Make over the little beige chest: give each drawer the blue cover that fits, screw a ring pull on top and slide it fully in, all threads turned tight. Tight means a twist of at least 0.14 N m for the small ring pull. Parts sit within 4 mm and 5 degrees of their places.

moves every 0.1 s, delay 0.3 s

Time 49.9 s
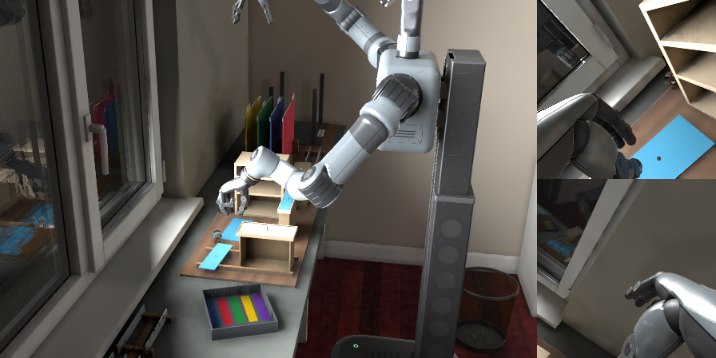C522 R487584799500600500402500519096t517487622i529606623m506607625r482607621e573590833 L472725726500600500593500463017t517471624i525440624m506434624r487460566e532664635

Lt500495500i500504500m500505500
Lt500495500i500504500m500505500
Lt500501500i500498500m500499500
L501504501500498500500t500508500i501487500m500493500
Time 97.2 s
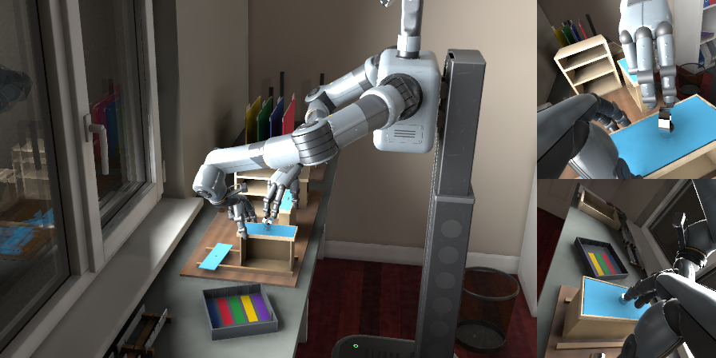C522 R511705689495600495434493426096t517490623i529603624m506604624r487540567e545653798 L484714674534594494481500402071t517497624i528410625m506410625r486457557e526628614

R504500496
R504500496
R504500496 Lt502460494i499522499m499520497
R504500496
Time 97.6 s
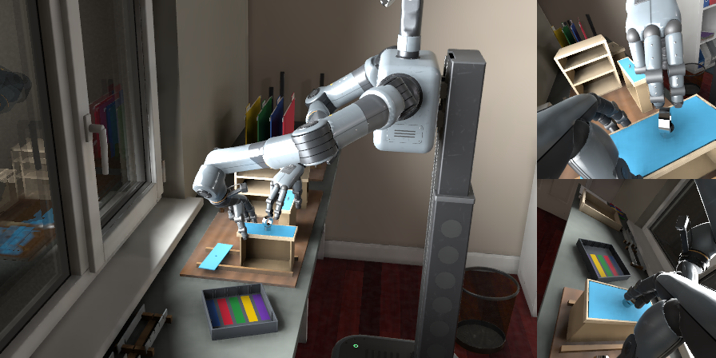C522 R513705687495600495434493426096t517490623i529604624m506604624r487540567e545654797 L484714674534594494481500402071t517497624i528410625m506410625r486457557e526628614

R504500496
R503500495
R502500494
R501501495
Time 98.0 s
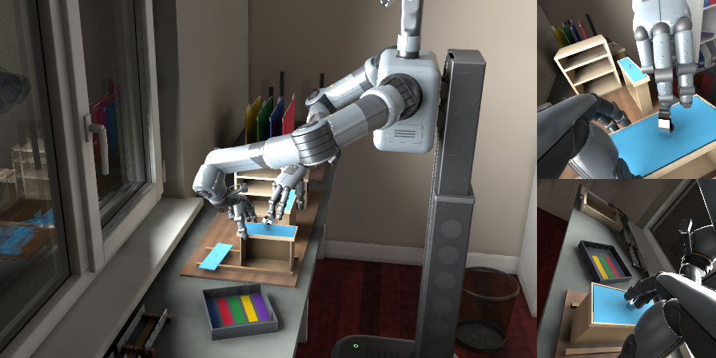C522 R514705686495600495434493426096t517490623i529604624m506604624r487540567e545655796 L484714674534594494481500402071t517497624i528410625m506410625r486457557e526628614

R501501495
Rm500502500
R500500498m500503500
hold
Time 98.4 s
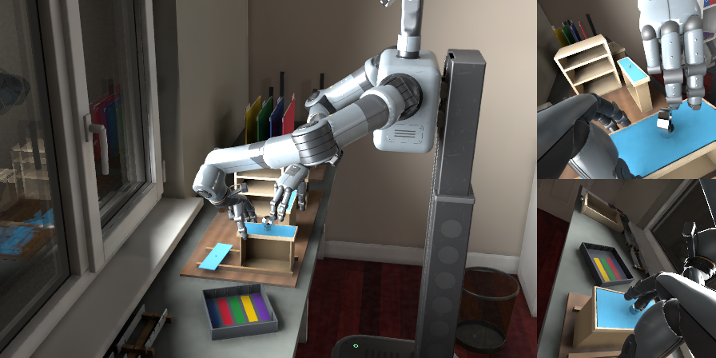C522 R515705683495600495434493426096t517490623i529604624m506602625r487540567e545656793 L484714674534594494481500402071t517497624i528410625m506410625r486457557e526628614

Rm500503500
Rt500501501i500496501m500499500
R503500499t500507501i499489501m500493500e498498499
R507500497t500512501i499486501m500489500 L501501499
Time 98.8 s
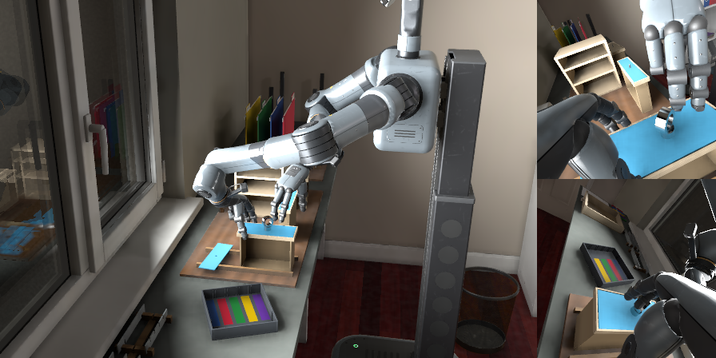C522 R516705683495600495434493426096t517490623i529604624m506603625r487540567e545656793 L484714674534594494481500402071t517497624i528410625m506410625r486457557e526628614

R506500493501500499500t500511501i499488500m500489500
R501500488i499490500m500488500
R495500485501500499500t500503499i499490500m500488500
R492500484t500503498i500495500m500488500
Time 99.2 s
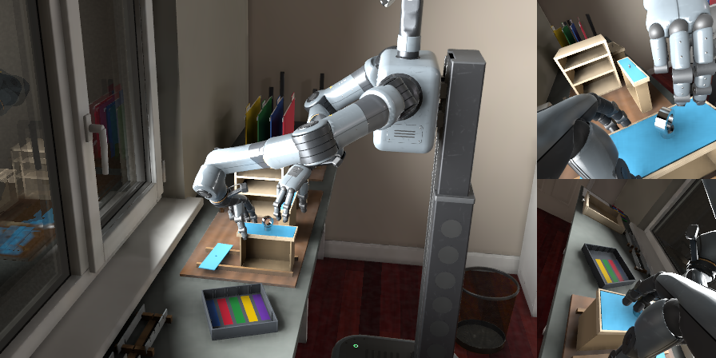C522 R518705681495600495434493426075t517500625i527590625m506593625r487540567e544656792 L485714674534594494481500402071t516497624i528410625m506410625r486457557e526628613

R489500486t500507499i500496500m500495500
R487500488501500499500t500509500i500497500m500496500
R486500491t500499500i500499500
R485500492t500504500i500496499m500496499r500500499
